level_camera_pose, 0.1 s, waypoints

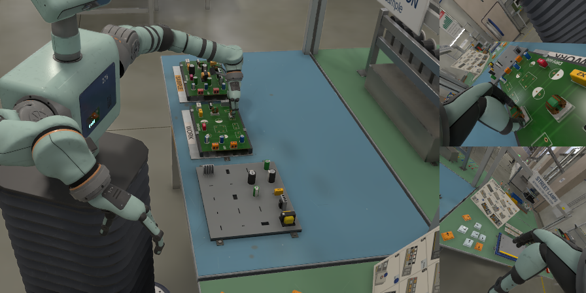R -122 618 563, 0 100 0, 96 0 -27, 81, tips 13 -10 103, 18 89 104, 3 90 105. L 88 997 1550, 0 100 -4, -19 3 98, 11, tips 12 -23 104, 13 -54 105, 6 -38 53. Base. Camera 1040, 2 60 80, 100 -4 0
R469654391500600500596500473081t500500500i500500500m500500500 L522749638500600496481503598011t500500500i500500500m500500500 B500500500

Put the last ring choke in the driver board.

L522750638500600497481503598000t501492498i501509497
